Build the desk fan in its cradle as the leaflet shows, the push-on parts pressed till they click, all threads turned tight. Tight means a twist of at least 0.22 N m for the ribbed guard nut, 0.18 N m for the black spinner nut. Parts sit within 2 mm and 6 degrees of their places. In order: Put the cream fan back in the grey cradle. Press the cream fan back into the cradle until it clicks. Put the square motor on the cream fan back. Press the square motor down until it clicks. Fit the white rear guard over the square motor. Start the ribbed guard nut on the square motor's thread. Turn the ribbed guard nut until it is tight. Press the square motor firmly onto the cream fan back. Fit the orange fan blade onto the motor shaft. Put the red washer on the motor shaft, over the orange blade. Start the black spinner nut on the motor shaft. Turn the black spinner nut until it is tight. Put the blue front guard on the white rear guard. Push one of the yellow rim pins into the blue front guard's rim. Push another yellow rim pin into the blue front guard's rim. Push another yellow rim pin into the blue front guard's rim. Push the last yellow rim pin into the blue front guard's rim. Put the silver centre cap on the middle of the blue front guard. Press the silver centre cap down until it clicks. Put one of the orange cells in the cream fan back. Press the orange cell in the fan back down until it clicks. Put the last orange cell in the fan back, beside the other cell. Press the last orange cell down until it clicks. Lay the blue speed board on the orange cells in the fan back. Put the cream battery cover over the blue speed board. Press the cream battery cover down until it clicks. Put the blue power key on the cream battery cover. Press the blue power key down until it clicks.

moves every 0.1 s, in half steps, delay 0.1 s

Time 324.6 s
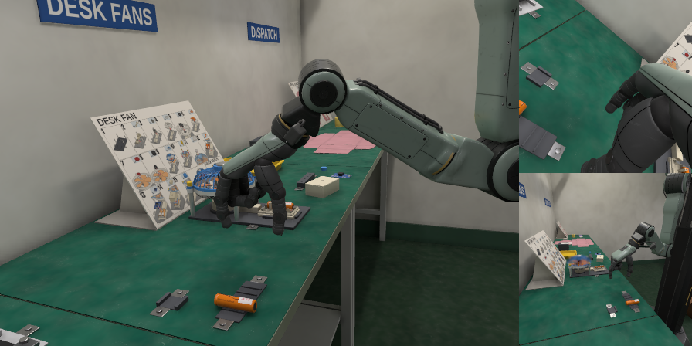C515 R492566407499600501408499540053t519507649i519605650m508552590r487548580e599546414

R475502398
R477504399497500498500
R481514416
R489532449
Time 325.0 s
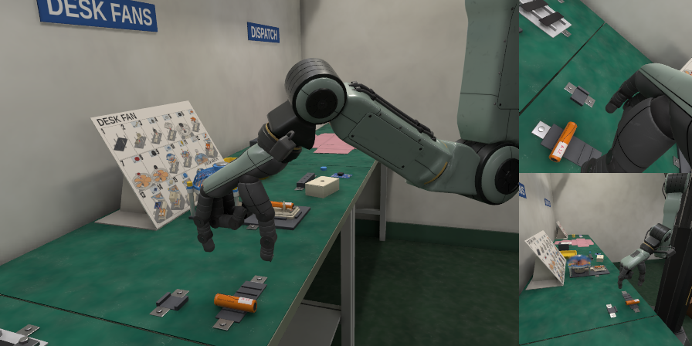C515 R487567389500600501408500540053t519507649i520605650m508552590r487548580e589546411

R495536478
R499520495
hold
hold
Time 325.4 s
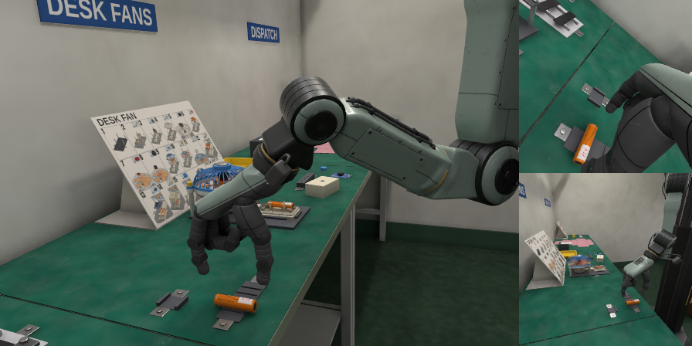C515 R487572386500600500408500539053t519507649i520605650m508552590r487548580e589546411

hold
R502518501500498500500
R504536500
R503542502
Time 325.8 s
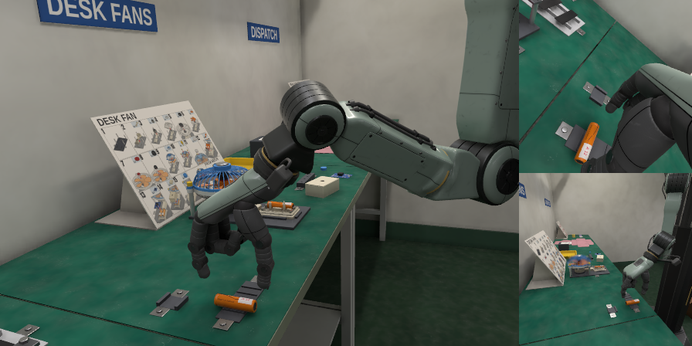C515 R487577386500600500408500539053t519507649i520605650m508552590r487548580e591546412

R500538500
R500532500
R500524500
hold
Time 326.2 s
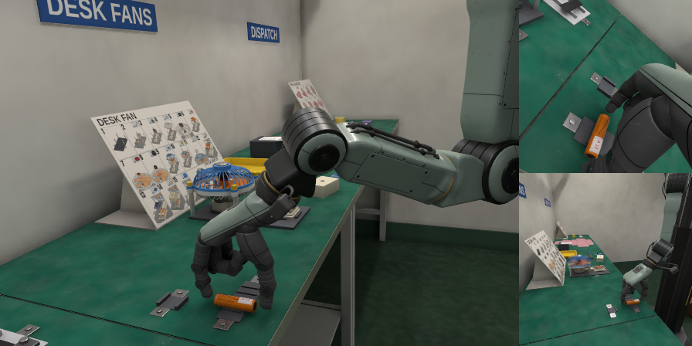C515 R487583386500600500408500539053t519507649i520605650m508552590r487548580e593546413

R502502501
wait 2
Rt500501500i500499500
Rt500504500i500496500
hold
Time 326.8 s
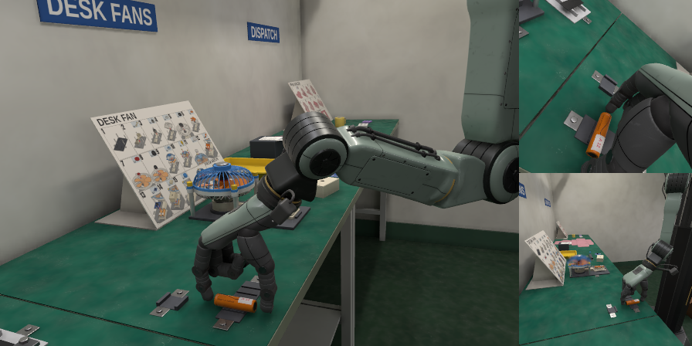C515 R487583386500600500408500539052t519507649i520605650m508552590r487548580e593546413

Rt500504500i500496500
Rt500504500i500496500
Ri500496500
Rt500504500i500495500
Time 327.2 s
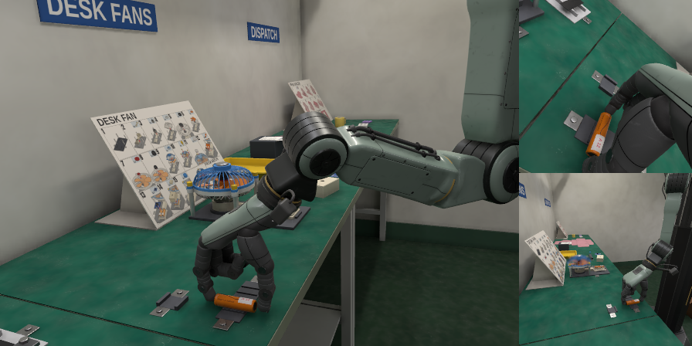C515 R487583386500600500408500539044t519513649i520599650m508552590r487548580e593546413

Rt500504500i500495500
Rt500504500i500495500
Rt500501500i500498500
Rt501506499i501494499m500500498r500500498
Rt501512499i501489499m500499496r500500496
